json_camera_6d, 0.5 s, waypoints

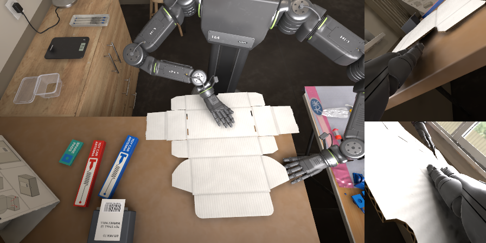R 171 -21 873, 23 70 68, 49 52 -70, 26, tips 46 88 62, 23 122 78, 4 131 83, -15 123 79, -34 103 72. L 426 186 748, -29 53 80, 90 -12 41, 25, tips 46 -87 63, 23 -121 81, 3 -128 86, -15 -122 81, -34 -104 70. Base. Camera 1560, -3 -46 -89
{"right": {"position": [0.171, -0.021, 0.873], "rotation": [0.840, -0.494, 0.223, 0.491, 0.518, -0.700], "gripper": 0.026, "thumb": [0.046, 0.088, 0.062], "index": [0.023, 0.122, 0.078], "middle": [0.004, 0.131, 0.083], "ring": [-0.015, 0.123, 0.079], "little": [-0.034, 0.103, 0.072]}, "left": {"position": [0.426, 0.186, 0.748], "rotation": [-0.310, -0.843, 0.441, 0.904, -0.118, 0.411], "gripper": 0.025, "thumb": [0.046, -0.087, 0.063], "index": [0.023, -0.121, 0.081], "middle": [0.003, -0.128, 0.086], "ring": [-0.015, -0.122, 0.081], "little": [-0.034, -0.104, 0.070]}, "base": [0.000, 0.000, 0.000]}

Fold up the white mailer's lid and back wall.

{"right": {"position": [0.171, -0.017, 0.881], "rotation": [0.840, -0.498, 0.217, 0.498, 0.545, -0.675], "gripper": 0.011, "thumb": [0.046, 0.088, 0.062], "index": [0.023, 0.118, 0.084], "middle": [0.004, 0.122, 0.093], "ring": [-0.015, 0.116, 0.087], "little": [-0.034, 0.105, 0.067]}, "left": {"position": [0.409, 0.196, 0.739], "rotation": [-0.268, -0.856, 0.442, 0.897, -0.055, 0.438], "gripper": 0.025, "thumb": [0.047, -0.087, 0.063], "index": [0.023, -0.121, 0.080], "middle": [0.004, -0.129, 0.085], "ring": [-0.015, -0.124, 0.080], "little": [-0.034, -0.104, 0.071]}, "base": [0.000, 0.000, 0.000]}
